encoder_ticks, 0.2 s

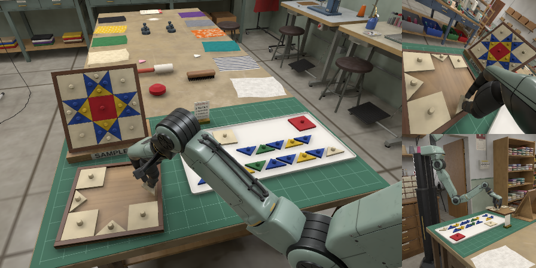R joints -12 17 105 -7 -86 10, 661 112 58, 0 0 -100, 100 -1 0, 1, tips 20 42 148, 22 70 150, 8 54 76, -13 51 67. Torso joints 653. Base. Camera 245 339 583, 53 -57 -63, -73 -69 0
1916,2246,3240,1965,1071,2164,1,20,42,148,22,70,150,8,54,76,-13,51,67,653,0,0,2048

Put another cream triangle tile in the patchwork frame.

1920,2243,3231,1974,1085,2153,0,20,51,146,24,60,147,8,54,76,-13,50,68,653,0,0,2048
